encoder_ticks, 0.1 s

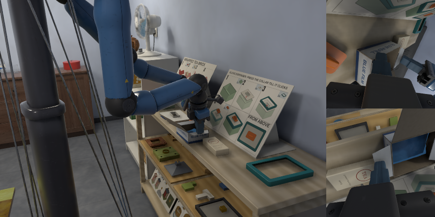R joints -2 -8 105 11 -83 -163, 438 -161 70, 23 20 -95, 23 94 26, 0. L joints -7 33 34 53 -82 -22, 538 -21 65, -20 -77 -61, -15 -59 79, 0. Torso joints 798. Base. Camera -301 -987 520, 53 79 -30, 82 -57 -4
2026,1958,3246,2175,1099,196,0,1964,2422,2440,2646,1119,1797,0,798,0,0,2048

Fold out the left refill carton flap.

2026,1958,3242,2176,1103,194,1,1963,2426,2427,2643,1128,1791,0,798,0,0,2048
